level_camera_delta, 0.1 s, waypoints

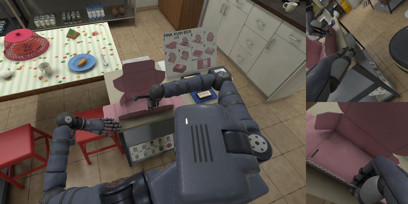R 5 769 524, 5 97 -22, -21 22 95, 0, tips 15 32 123, 20 44 123, 2 47 125, -12 46 121, -28 49 109. L -259 813 376, 8 100 3, -96 9 -26, 30, tips 56 -104 74, 26 -144 97, 4 -154 102, -18 -145 98, -40 -123 85. Base. Camera 1596, 2 80 60, 100 -3 0

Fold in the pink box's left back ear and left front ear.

R501511497498501499500t504531486i499486493m503491495r501496498l500500500 L520506515500498500501t499500500i500500500m500501500r500500500 B500500500
